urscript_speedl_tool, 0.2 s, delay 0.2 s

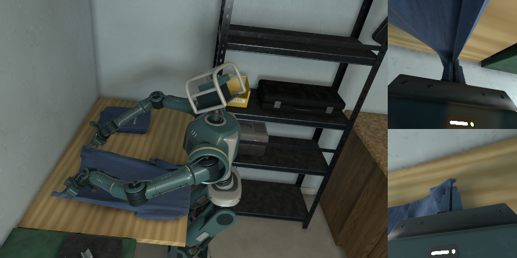R -503 1150 1457, -67 74 4, 6 0 100, 2. L -519 1149 1072, -69 73 3, -4 -1 -100, 3. Base. Camera 2025, 5 55 83, 100 -9 0

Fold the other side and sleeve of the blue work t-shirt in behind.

speedl(in_tool([0.058, 0.010, -0.095, 0.03, 0.09, 0.00]), a=5) # right
rq_move(254) # right
speedl(in_tool([-0.057, 0.000, -0.091, -0.01, -0.08, -0.01]), a=5) # left
rq_move(248) # left
set_base([0.000, 0.000, 0.00])
